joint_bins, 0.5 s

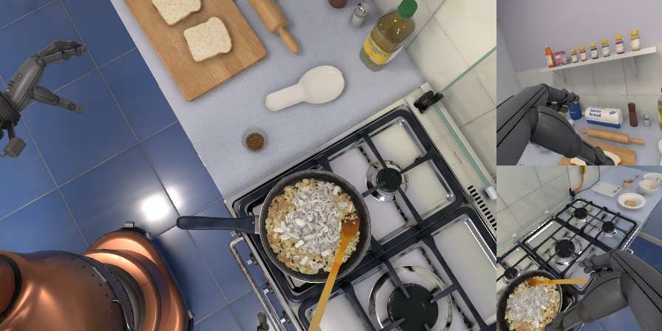R joints -43 6 -43 121 -57 24 136, 498 -217 407, 56 50 -66, 29 -87 -41, 81, tips 13 -10 103, 18 89 104, 3 90 105, -11 90 102. L joints 21 -17 2 146 5 -29 19, 415 315 450, 72 -20 -66, -56 -72 -40, 81, tips 13 10 103, 18 -89 104, 3 -89 105, -11 -90 102. Torso joints 281. Camera 522 -67 1212, 8 15 -99, 87 -50 0

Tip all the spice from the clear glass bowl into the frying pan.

128 127 128 128 127 128 128 255 128 128 128 128 128 128 128 128 128 128 128 128 122 201 129 112 128 84 143 255 128 128 128 128 128 128 128 128 128 128 128 128 128
